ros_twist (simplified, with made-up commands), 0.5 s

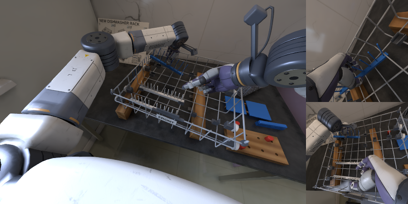R 415 -19 259, -14 81 -57, 84 -20 -50, 27, tips 16 18 125, 15 76 126, 7 43 74, -10 40 66, -21 39 60. L 744 93 138, 3 36 -93, -97 23 6, 26, tips 15 -26 124, 21 -67 125, 4 -67 126, -12 -68 122, -27 -70 110. Base. Camera 122 21 509, 59 17 -79, 28 -96 0

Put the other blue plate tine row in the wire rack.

right_twist: {linear: {x: 0.000, y: 0.000, z: 0.000}, angular: {x: 0.00, y: 0.00, z: 0.00}}
right_gripper: {position: 0.027}
right_thumb: {thumb_x: 0.000, thumb_y: 0.000, thumb_z: 0.000}
right_index: {index_x: 0.000, index_y: 0.000, index_z: 0.000}
right_middle: {middle_x: 0.000, middle_y: 0.000, middle_z: 0.000}
right_ring: {ring_x: 0.000, ring_y: 0.000, ring_z: 0.000}
right_little: {little_x: 0.000, little_y: 0.000, little_z: 0.000}
left_twist: {linear: {x: -0.001, y: -0.005, z: -0.021}, angular: {x: -0.05, y: -0.04, z: -0.02}}
left_gripper: {position: 0.026}
left_thumb: {thumb_x: 0.000, thumb_y: 0.000, thumb_z: 0.000}
left_index: {index_x: 0.000, index_y: 0.000, index_z: 0.000}
left_middle: {middle_x: 0.000, middle_y: 0.000, middle_z: 0.000}
left_ring: {ring_x: 0.000, ring_y: 0.000, ring_z: 0.000}
left_little: {little_x: 0.000, little_y: 0.000, little_z: 0.000}
cmd_vel: {linear: {x: 0.000, y: 0.000}, angular: {z: 0.000}}
